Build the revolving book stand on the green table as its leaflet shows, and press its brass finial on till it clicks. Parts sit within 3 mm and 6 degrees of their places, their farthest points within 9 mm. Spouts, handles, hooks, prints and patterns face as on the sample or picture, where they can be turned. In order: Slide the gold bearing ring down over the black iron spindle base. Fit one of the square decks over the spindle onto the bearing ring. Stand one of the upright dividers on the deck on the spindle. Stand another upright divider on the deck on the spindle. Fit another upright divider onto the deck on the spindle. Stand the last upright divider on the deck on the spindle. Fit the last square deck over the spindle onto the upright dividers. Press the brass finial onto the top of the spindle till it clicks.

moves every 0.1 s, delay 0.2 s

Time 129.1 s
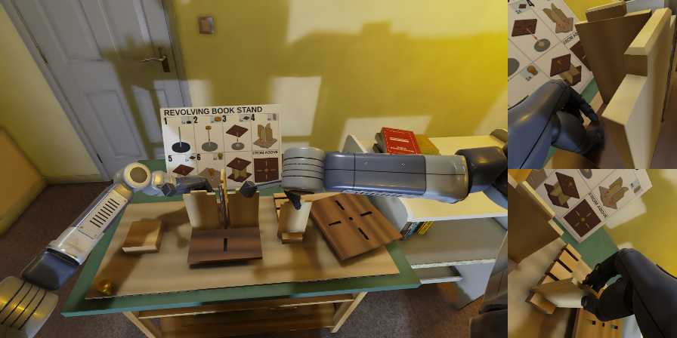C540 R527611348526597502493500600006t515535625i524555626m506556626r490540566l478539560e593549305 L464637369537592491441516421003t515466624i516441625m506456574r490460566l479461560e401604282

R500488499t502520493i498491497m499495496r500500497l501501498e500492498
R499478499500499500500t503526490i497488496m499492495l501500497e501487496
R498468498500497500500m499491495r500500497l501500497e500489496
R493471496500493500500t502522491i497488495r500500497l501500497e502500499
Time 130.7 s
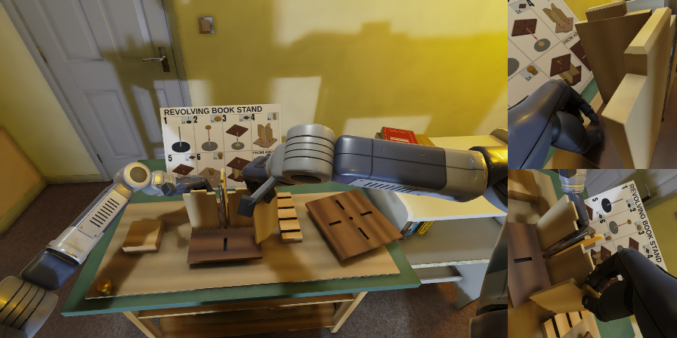C540 R505597340517597519431498572003t515537624i523554626m506555625r490541557l478541552e593551305 L464637369537592491441516421003t515466624i516441625m506456574r490460566l479461560e401604282

R481498491500482501500
R481498492501482501500e495506504
R481499493501482501500e496506504
R483499494500482501500e493510505
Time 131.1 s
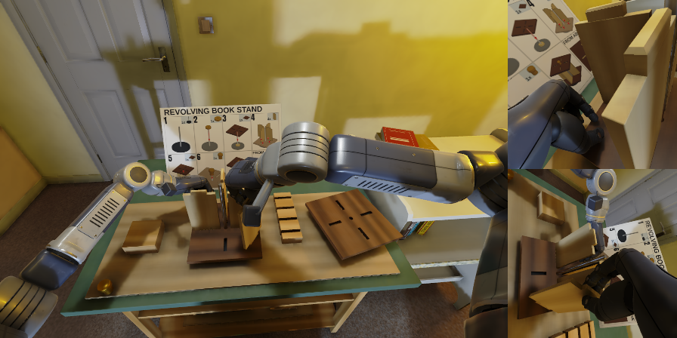C540 R495597336510597523414497550003t515537624i523554626m506555625r490542556l478542551e591554307 L464637369537592491441516421003t515466624i516441625m506456574r490460566l479461560e401604282

R484499495500481501500e493512505
R485499497500481501500e492511505
R486499499500482501500e492510505
R487498501501482500500
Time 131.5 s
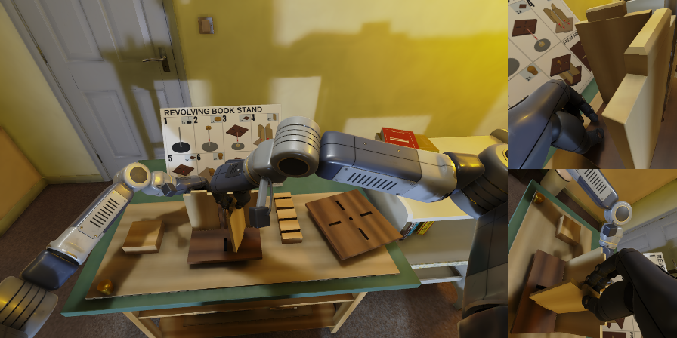C540 R488597335503597525403496524003t515537624i523554626m506555625r490542556l478542551e589558309 L464637369537592491441516421003t515466624i516441625m506456574r490460566l479461560e402604282

R488498502501483501500
R492502502500486501500
R496508501500491500500
R498509500501496500500i497487494r500501499
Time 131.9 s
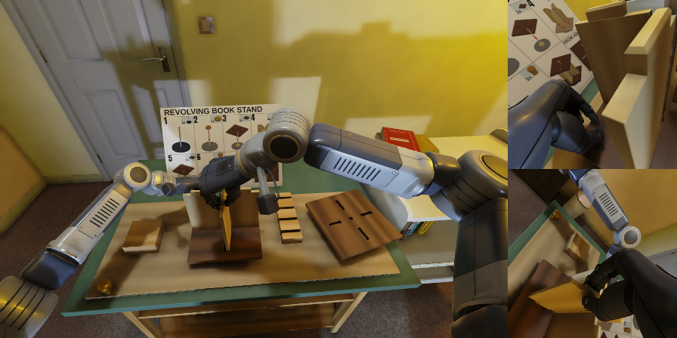C540 R482597336495597525400495499003t515537624i523554626m506555625r490542556l478542551e585562311 L464637369537592491441516421003t515466624i516441625m506456574r490460566l479461560e402604282

hold
hold
hold
R501500499499500500500
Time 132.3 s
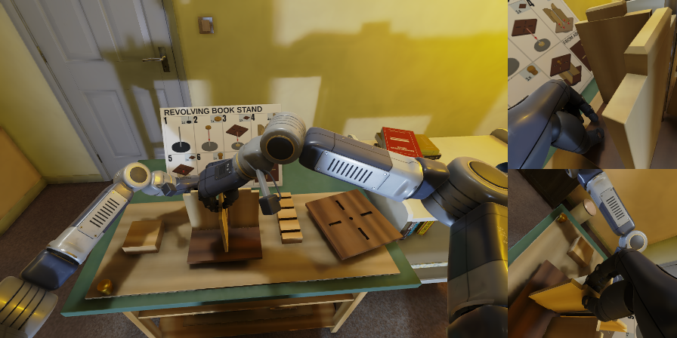C540 R481600336494597525400495493003t514537624i523553625m506555625r490543556l478542551e584566312 L464637369537592491441516421003t515466624i516441625m506456574r490460566l479461560e402604282

R501501499498500500500
R500501500497501501500
R499501500496501501500
R499501499496501500500
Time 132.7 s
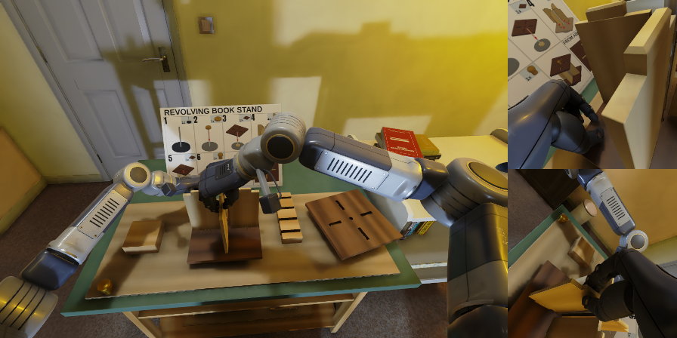C540 R481600336494597523400495493003t514537624i523553625m506555625r490543556l478542551e584566312 L464637369537592491441516421003t515466624i516441625m506456574r490460566l479461560e402604282

R500500499498501500500
R500500499
hold
hold
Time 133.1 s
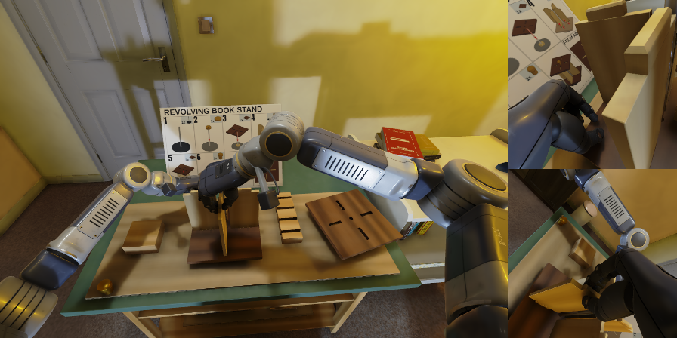C540 R480601336493598519400494495003t514537624i523553625m506555625r490543556l478542551e583567312 L464637369537592491441516421003t515466624i516441625m506456574r490460566l479461560e402604282

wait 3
R500501499
R500503499
R500504499
R501504499
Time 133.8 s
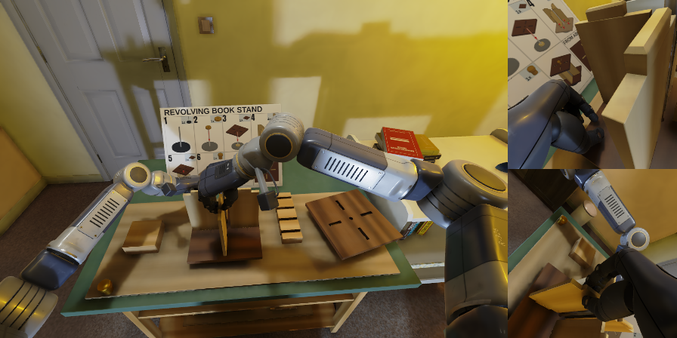C540 R480601336493598519400494495003t514537624i523553625m506555625r490543556l478542551e583568312 L464637369537592491441516421003t515466624i516441625m506456574r490460566l479461560e402604282

R501503499
R501502499499500500500
hold
hold
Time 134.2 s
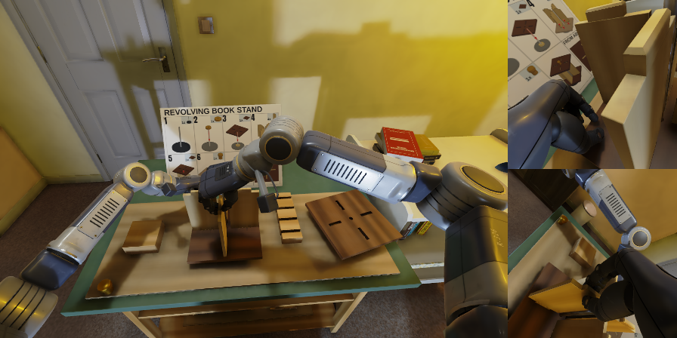C540 R480602336493598519400494495003t514537624i523553625m506555625r490543556l478542551e583569312 L464637369537592491441516421003t515466624i516441625m506456574r490460566l479461560e401604282

R501503499t504525490i497485494m500490495 L500501499
R501505499t505528488i497483493m499488494 L500502499
R501506499t505528487i497483492e500499500 L500502499
R501507499m499488493e501500500 L501502499e499498501
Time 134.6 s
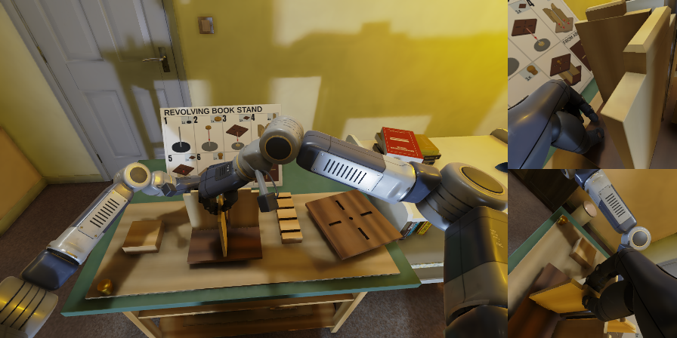C540 R480603336493598519400493495002t514537624i523553625m507555625r490543556l478542551e583569312 L464637369537592491441516421002t516466624i516441625m506456574r490460566l479461560e402604282

R501508499t503529487 L501503499t499501500
R501510499
R502510499 L501504499
R502510499 L501504499
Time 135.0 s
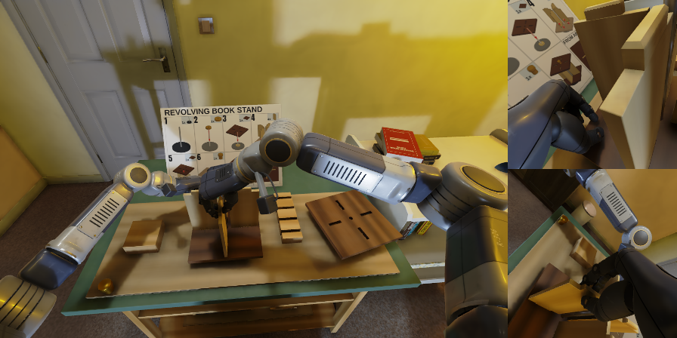C540 R480604337493598519400493495002t516536624i528552625m507554624r490543556l478542551e583569312 L464637369537592492441516421002t516465624i516441625m506456574r490460566l479461560e401604283

R501511499 L501505499
R501512499t504529487i491484492m498490495 Lt498502501
Rt503530486i492488494m498488493 Lt498503501
hold
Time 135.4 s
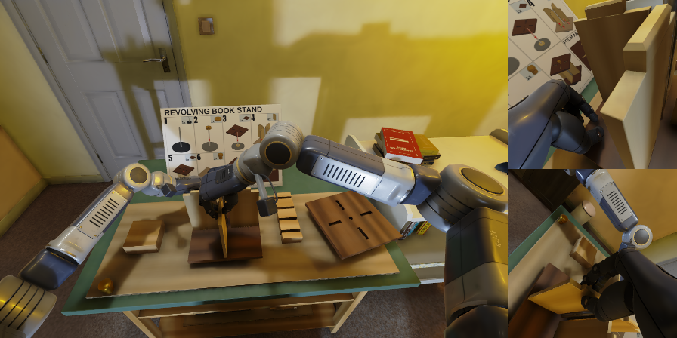C540 R480605337492598519400493496002t516536624i528552625m507554624r490543556l478542551e583570313 L464637369537592492441517421001t516464624i516441625m506456574r490460566l479461560e401604283

Lt497504501
R502511499i497485493 L501505500t497505502
hold
R502510499t505525489i498485494m498487494 Lt497505502
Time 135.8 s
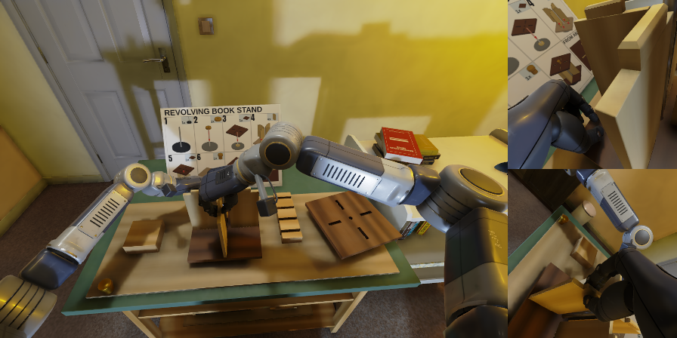C540 R480605337492598519400493495002t513538623i522554625m507555624r490543556l478542551e583570313 L464637370537592492441517421000t516464624i516441625m506456574r490460566l479461560e401604283

R502507499t504521491i497488495m498490495 L501504499t497506501
R502503499t503518493i496490496m499491496 L501503499
R502501499t503516495i497491497m500492497 L501502499t497506501
R502499499t503514495m500493497 L500500498t497506501
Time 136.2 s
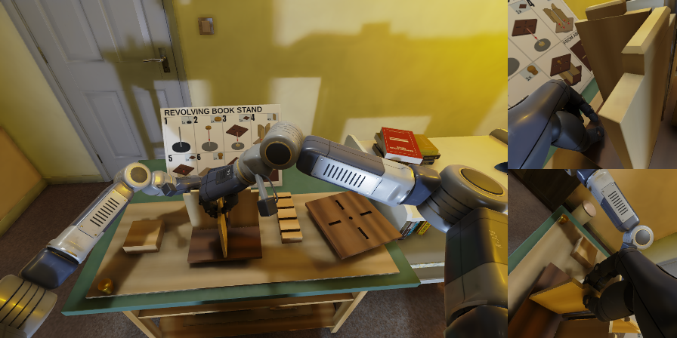C540 R480605337492598519400493495002t514538623i525554625m506555625r490543556l478542551e583570312 L464637370537592491441516421001t516465625i516441625m506456574r490460566l479461560e401604283

Rt503513496i498492497
Rt502513496m499493497
R500499498t502512496i498493497
Ri499494498m500494497
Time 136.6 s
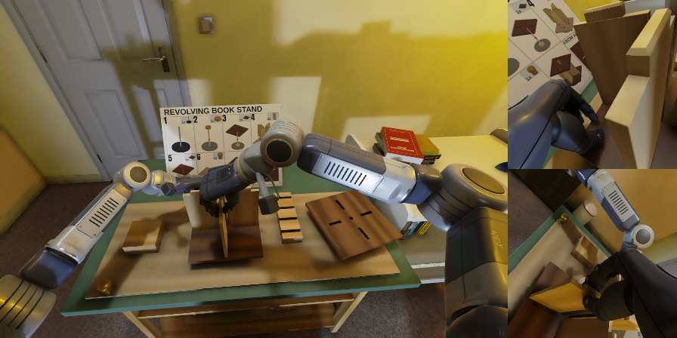C540 R480604336493598519400494495003t514537624i524554626m506556625r490543556l478542551e583569312 L464636369537592491441516421004t515467625i516441625m506456574r490460566l479461560e401604282

Lt498502500
hold
Lt498501499
Rt502509497i499495498m499495498 Lt498500499
Rt500504499i500498499m500498499
Rt500499500i500501500m500501500 Lt498499500
Rt500498500i500502500m500502500
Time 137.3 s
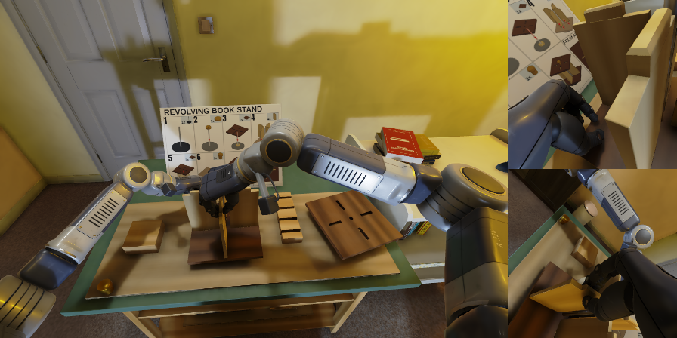C540 R480604336493598518400494495004t514537624i524554626m506556625r490543556l478542551e583569312 L464637369537592491441516421005t514468624i516441625m506456574r490460566l479461560e401604282

Rt500497500i500503500m500503500
Rt500496500i500504500m500504500 Lt499500500
Rt501496500i500506500m500505500r500499502l500499501
Rt501498500m500503500r500498506l501498505
Rr500498504l500498504
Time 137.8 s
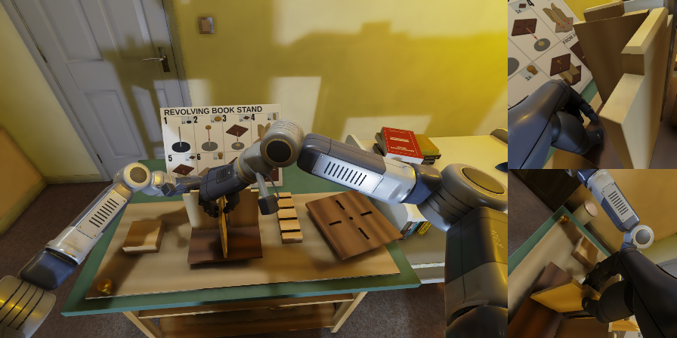C540 R480604336493598518400494495010t514533624i524558626m507559626r490543556l478542551e583569312 L464637369537592491441516421003t514466624i516441625m506456574r490460566l479461560e401604282

Rr500499507
Rl501498503 Lt499501501
hold
R501499499r500500502l501499503 Lt500501501
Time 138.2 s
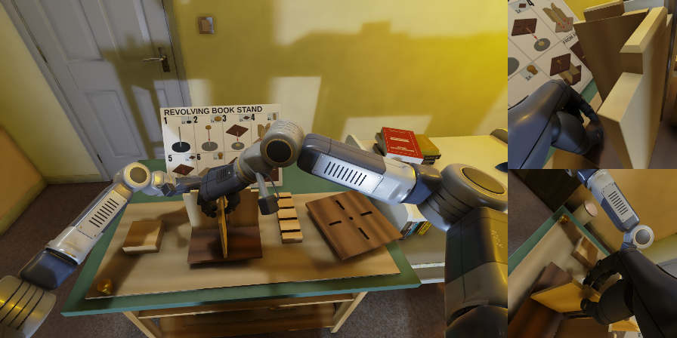C540 R480604336493598518400494495016t514531624i524562626m507562626r490541561l478540555e583569312 L464637369537592491441516421003t514466624i516441625m506456574r490460566l479461560e401604282

R500493499r500500502
R501484499t500497501i500503500m500504500 L501499499
R507477500500502500500t500488501i500512500m500512500l500501501e504485499 L501493500
R515474501501505500500t500481500i499518500m500518500e511483496 L503486502t500504500i500497500
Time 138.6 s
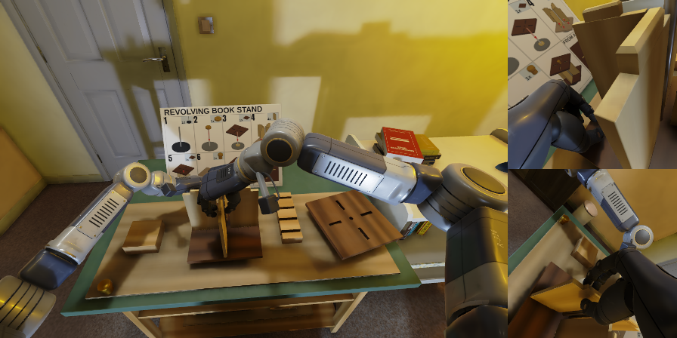C540 R480603336493598518400494495016t515531624i524562626m507562626r490541565l479538558e583569312 L464637369537592491441516421002t515466625i516441625m506456574r490460566l479461560e401604282

R531481503501509499500t501475500i499522500m500523500l500501501e522489488 L512482514500497500500t500512500i499489500
R547492506500513499500t500474499i500525499m500526499e534494479 L522482527499493501500t500519499i499481500
R554498510500515499500 L531484534498490501500t500524499i499475500
R555499512500516499500i500511499 L535483536499488501500t501526500i500473500
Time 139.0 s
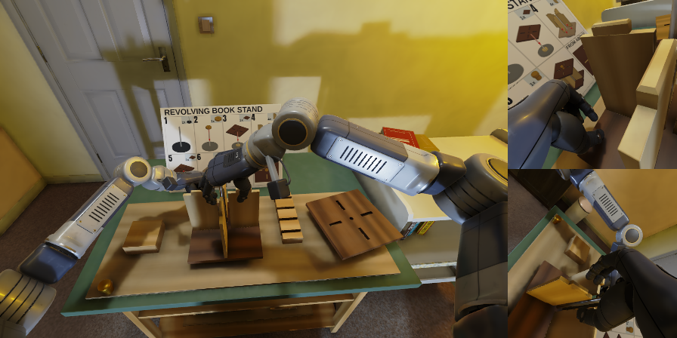C540 R488594337495598520400495502051t515514625i523580626m507580626r490541566l479539559e589563309 L466632371537592492442516420008t514470625i516438625m506456574r490460566l479461560e402601285

R553498514501515498500t500496500 L537480531499487501500t500520500i500479500e527474529
R551498515501515498500 L540477523498485501500t500513500e526472526
R550498516500515498500 L542475510498483501500e521475520
R550500518500514499500 L543475497498482501500e518478516
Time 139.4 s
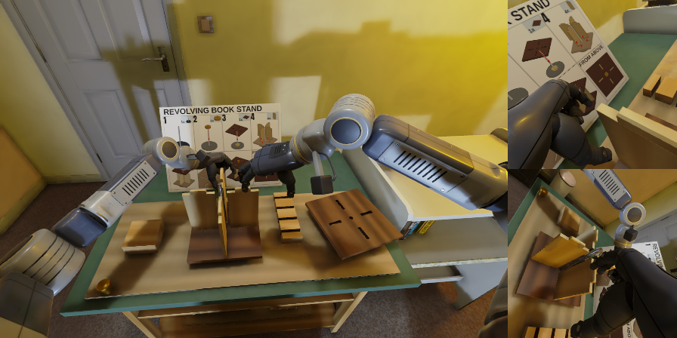C540 R511593342501598521403496525088t514495624i524598625m507598625r490541566l479539559e604563297 L480625386537593495456513411053t515499625i515406626m506456574r490460566l479461560e412591298

R550500519501514499500 L543477484498482501500e514479512
R550502519501515498500 L541482473497482500500
R549504519500515498500e511500482 L538488465497483500500
R549505520500515498500e510500484 L536492461497485500500
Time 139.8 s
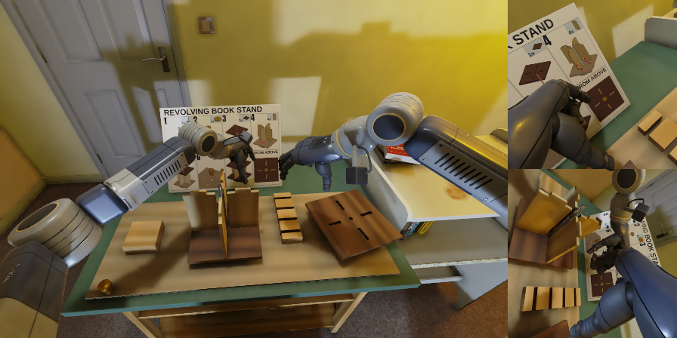C540 R533593350507598520411497546089t515495624i524598625m507598625r490541566l479539559e614564285 L499615387535593501479509403061t514505625i515402626m506456574r490460566l479461560e419581305

R549508519501515498500e509502485 L534498459497486500500
R548511517501515498500e507504486 L533503459498487501500e513499503
R548515515501516498500e505506488 L533508459498487501500
R547518514501516498500e505506488 L533512459497488501500
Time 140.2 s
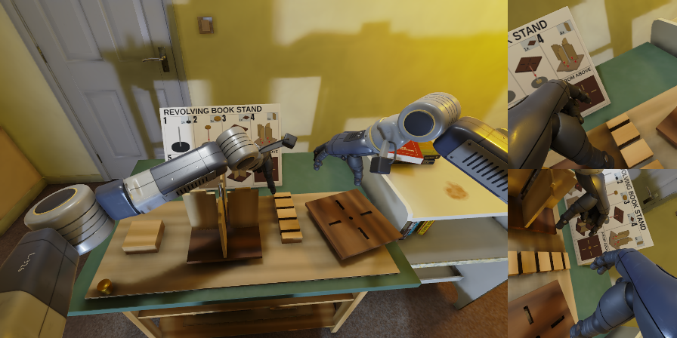C540 R555595359514597518424499565089t515495624i523598625m507598625r490541566l479539559e618564277 L515611371534594505502505400061t515505625i515402626m506456574r490460566l479461560e426577309

R546524511501516498500e505510487 L533517460497489501500
R544527507501516499500e504512488 L531521463498490500500
R541531502501516498500e504515486 L530524466498491500500
R538536498501515498500e503516486 L526527470498492501500
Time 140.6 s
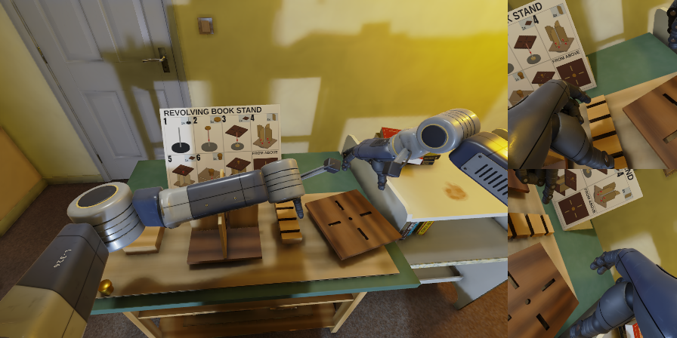C540 R577605365520597515441500581089t515495624i523598625m507598625r490541566l479539559e621568271 L529617354532594508520502402061t515505625i515402626m506456574r490460566l479461560e440578311

R532539496501514498500e502517487 L517524481499494500500
R527539495501512499500e500520489 L507519492
R516532496500508499500e499517493 L501511498
R506523497e498512498
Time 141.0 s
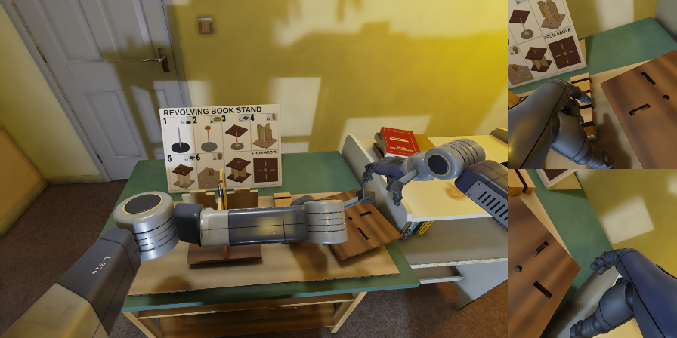C540 R594620365525596510461500592089t515495624i523598625m507598625r490541566l479539559e622574265 L540628342530595510532500405061t515505625i515402626m506456574r490460566l479461560e454583310

R501512498e499506500 L499500499
hold
hold
hold
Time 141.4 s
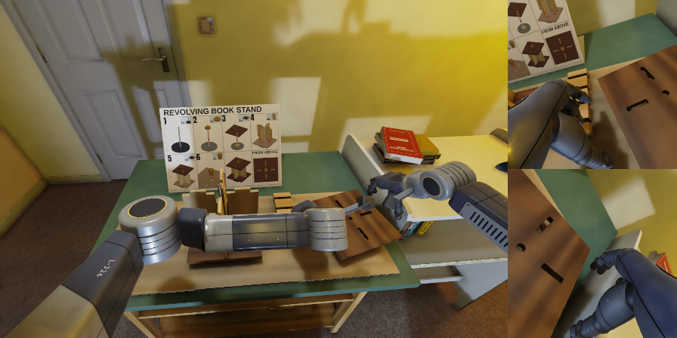C540 R599631364526596509468500595089t515495624i523598625m507598625r490541566l479539559e622580262 L541631342531595510532500405061t515505625i515402626m506456574r490460566l479461560e455584309

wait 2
R498499499 L498499499
R497498499
L498499499
hold
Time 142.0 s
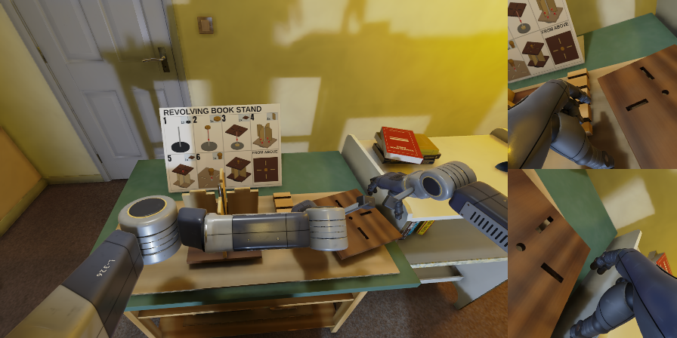C540 R598630364526596509468500595089t515495624i523598625m507598625r490541566l479539559e622579262 L541630342531595510532500405061t515505625i515402626m506456574r490460566l479461560e455584309

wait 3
Rt500499500i498502500m499489499
Rt500497500i495505500m498467489
Rt500494499i493506499m499450467
Rt501494499i494504499m500458453
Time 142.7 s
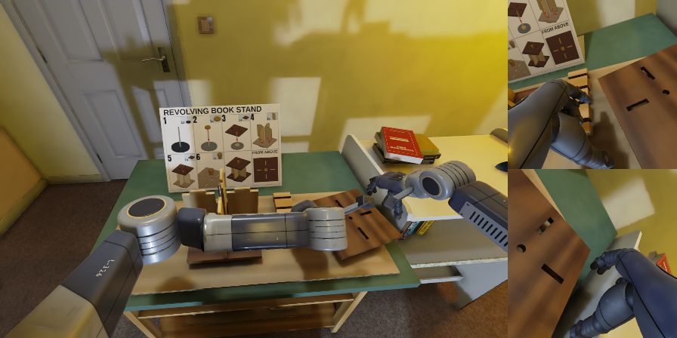C540 R598630364526596509468500595088t515495624i523599625m507596625r490541566l479539559e622579263 L540630342531595510532500405061t515505625i515402626m506456574r490460566l479461560e455584309

Ri496502499m502478462
hold
Rm500499494
hold
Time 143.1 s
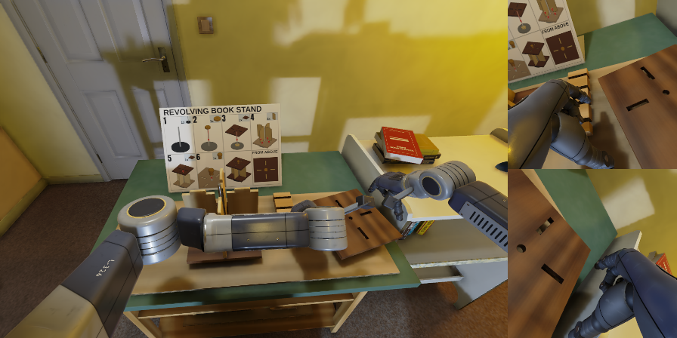C540 R598630364526596509468500595071t515488623i516605624m506544580r490541566l479539559e622579263 L540630342531595510532500405061t515505625i515402626m506456574r490460566l479461560e455584309

R499500499t499507501i500496501 L499500499
R499502499 L500502499
R499505499i500496501 L500505500
R498507499i500496501 L501507500
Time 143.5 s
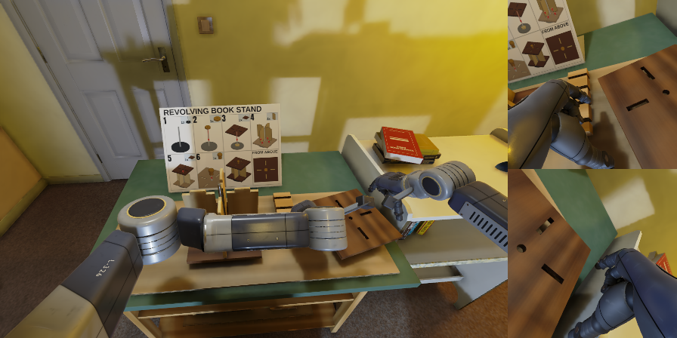C540 R598630364526596509468500595067t515491624i515603624m506543574r490541566l479539559e622579263 L540631342531595510532500405061t515505625i515402626m506456574r490460566l479461560e455584309

R497509499 L501508499
R496510498 L501509499
R495509498500500503500 L501510500
R493507497498500508500 L501510500
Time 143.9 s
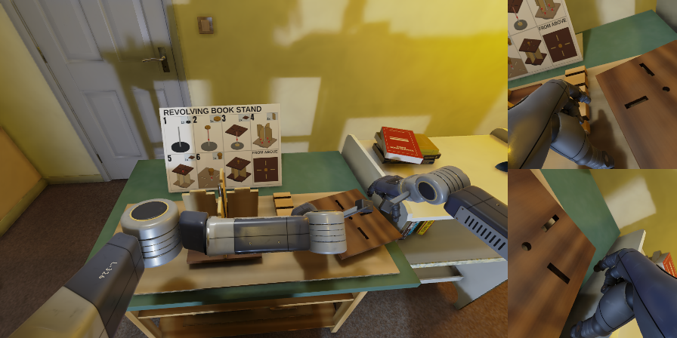C540 R598634364526596508468500595062t515495624i515599626m506543574r490541566l479539559e621581263 L541634342531595510532500405061t515505625i515402626m506456574r490460566l479461560e455586309

R493505497496500511500 L501510499500500501500
R493505496495500513500 L501508499499500502500
R492505497496500513500t501501501 L501505500499500504500
R493503497497500511500e498504502 L501501500499500505500
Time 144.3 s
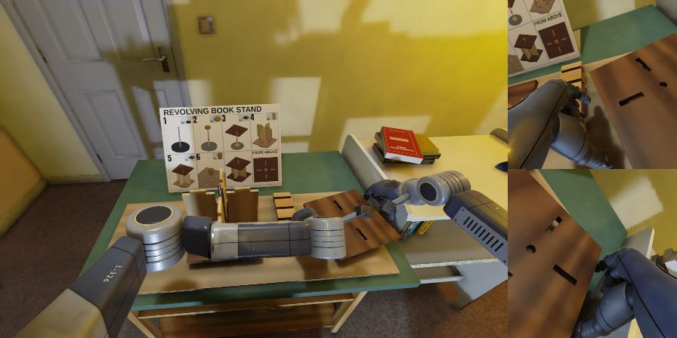C540 R595638364514599505468500595062t514495624i515598626m506543574r490541566l479539559e620584262 L542639342529595510532500405061t515505625i515402626m506456574r490460566l479461560e456588308

R495502498498500507500t502501501e499501501 L500499499498500505500
R498501498499500503500e499501502 L500498499498500505500
Re499502502 L501499499499500504500
R498499499i500499500 L502499500
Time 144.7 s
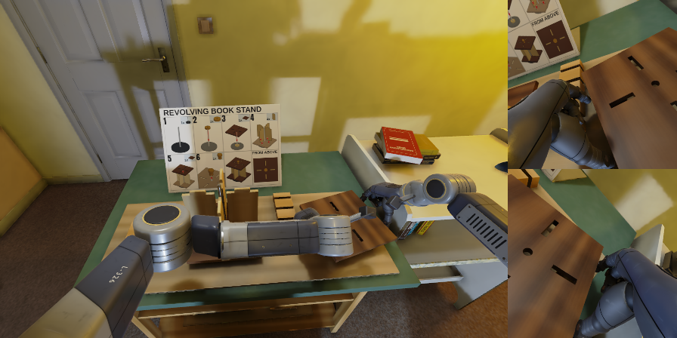C540 R592640363500600501468499595061t514495625i515599626m506543574r490541566l479539559e619587262 L542640342522597507532500405061t515505625i515402626m506456574r490460566l479461560e460587307

R497499499m500500499r500500499 L504499501
R496499498l500500499 L504499501500500500500
R495499497m500500498r500500498 L504499500t501500500
Rt501500500 L503499500t502501500i502500500
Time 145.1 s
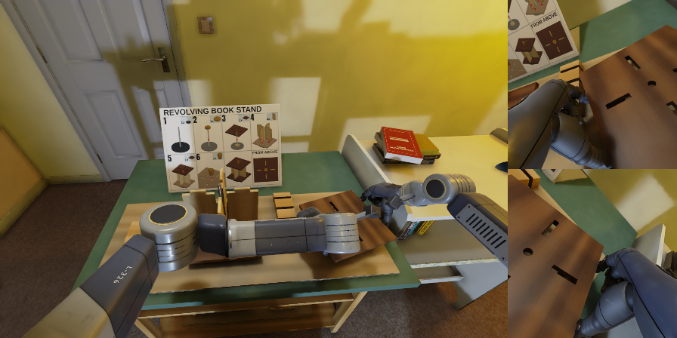C540 R592640363500600500468500595060t514495625i514598625m506543574r490541566l479539559e619587262 L543640343520598507532500405061t513505624i514402625m506456574r490460566l479461560e463586307

Lt504501500i503500500
hold
Lt505500500i504499500
R496496498 L502496499t506500500
R495489498 L502489499i504499500
R494480498 L500479499t506501500e499487504
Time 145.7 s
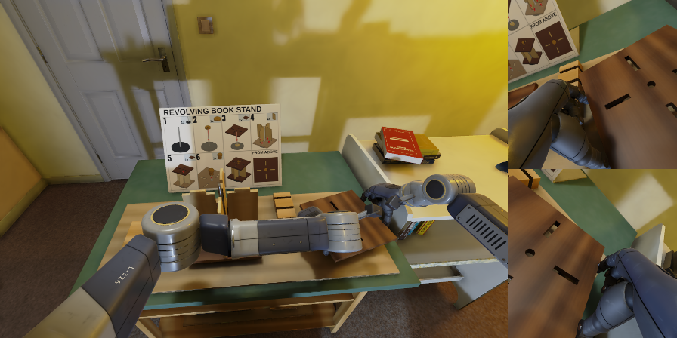C540 R592639362500600501469500595060t512496625i513598625m506543572r490541564l479539558e620587262 L544640343519598507532500405061t512505624i513402625m506456574r490460566l479461560e464586307

R490471497 L495470499
R483466496500500500500 L489465499t506500501i504498501
R475465495500501500500e503480507 L481465498500502499500
R469467495500501500500 L474466498501503499500t506500500
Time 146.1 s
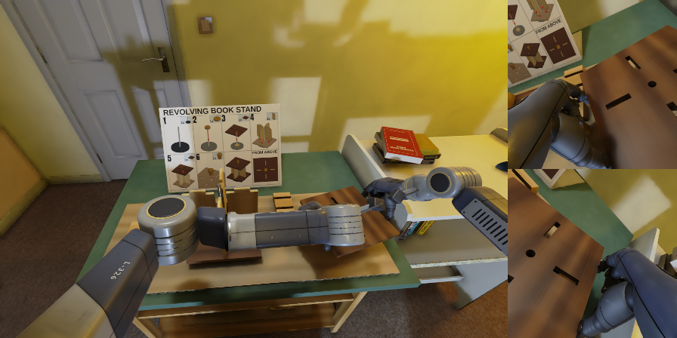C540 R591632362500600500469500595060t511496625i513598625m506543572r490541564l479539558e620584262 L542633343519598506532500405061t514505624i515402625m506456574r490460566l479461560e463582308

R466468494500501500500 L471467498501503500500t505501500i503499500
R464468493500502500500 L470467499500503500500t502499500i501500500l500500499e471485505
R464468493500502500500 L470467498500503499500t501499500i500501500m500500499r500500499
R464468493500502500500e497478516 L469467497500503499500
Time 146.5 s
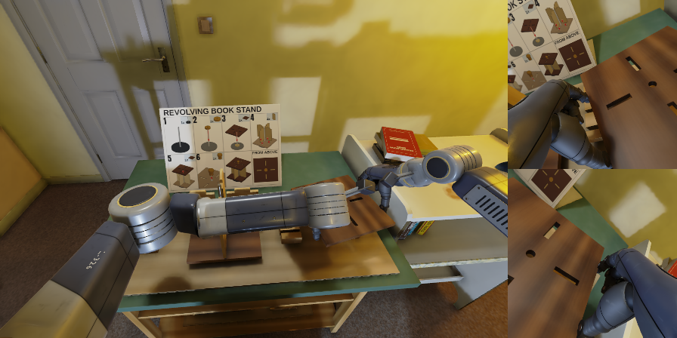C540 R581619361500600500471500596060t511496625i513598625m506543572r490541564l479539558e622576265 L532619343519598506530500405062t515505624i515401626m506456574r490460566l479461560e452578311

R464468493e495477518 L469468498500503500500t502499501i501499500r500500499
R464468493500502501500e494477519 L468469498500504500500
R464469492500503501500e491477520 L468469498500504499500
R463470492500502500500e490479521 L467470498501504499500
